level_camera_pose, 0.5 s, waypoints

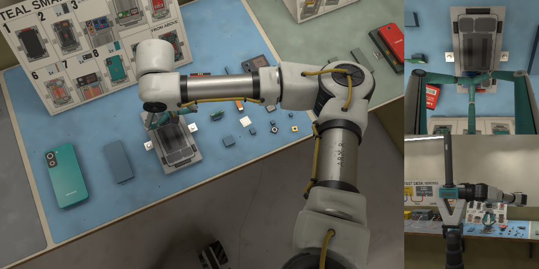R -99 989 421, 0 100 0, -99 0 12, 0, tips 0 -4 168, 6 4 168, -6 4 168. Base. Camera 993, -1 93 36, 100 1 0
R475747355500600500401500512000t500500500i500500500m500500500 B500500500

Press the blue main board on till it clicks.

R475750356500600500401499511000t500503498i497498499m503498498
